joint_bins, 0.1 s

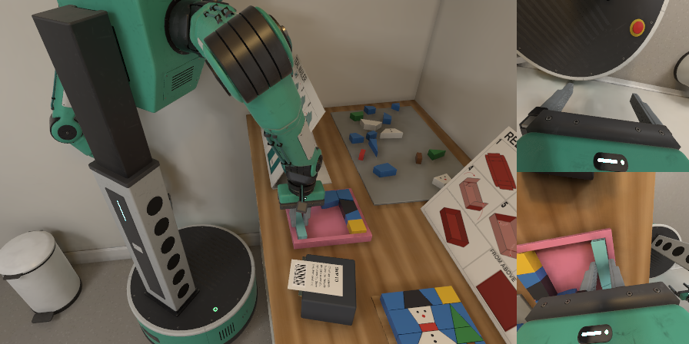R joints 70 135 -139 129 -129 35 149, 4 -529 899, 0 0 -100, -63 78 1, 23. L joints -27 15 -26 67 1 -37 69, 84 241 467, -1 0 -100, -64 77 0, 110. Torso joints 781. Base. Camera -564 -813 1593, 63 45 -63, 55 -83 -5

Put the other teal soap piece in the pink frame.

128 128 128 128 128 128 128 76 128 128 128 128 128 128 128 255 128 128 128 128
